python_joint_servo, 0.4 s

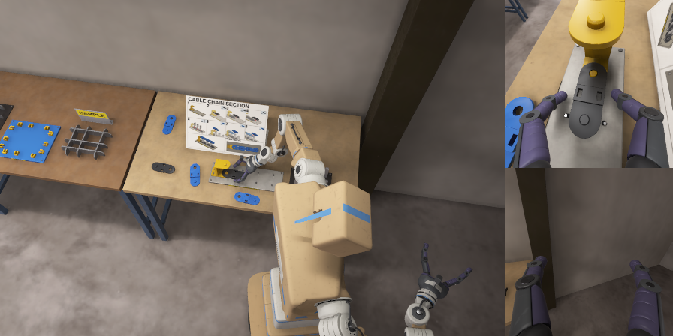R joints 48 32 -11 140 -69 -28 -172, 423 -92 530, 67 74 -7, 75 -66 8, 126, tips 0 -74 146, 0 74 147. L joints -26 78 -73 82 -36 -7 -3, -258 579 34, -71 3 -71, 4 100 0, 68, tips 0 43 146, 0 -42 147. Torso joints 667. Base. Camera -240 -460 1895, 3 49 -87, 100 -9 -1
right.servo_j([0.842, 0.564, -0.192, 2.450, -1.212, -0.491, -3.008])
right.gripper.move(0.126)
right.move_thumb(0.000, -0.074, 0.146)
right.move_index(0.000, 0.074, 0.147)
left.servo_j([-0.447, 1.359, -1.277, 1.426, -0.626, -0.114, -0.045])
left.gripper.move(0.068)
left.move_thumb(0.000, 0.043, 0.146)
left.move_index(0.000, -0.042, 0.147)
torso.move(0.667)
base.move(0.000, 0.000, 0.000)

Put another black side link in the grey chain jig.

right.servo_j([0.841, 0.565, -0.191, 2.452, -1.213, -0.491, -3.006])
left.servo_j([-0.490, 1.475, -1.290, 1.712, -0.577, -0.285, 0.030])
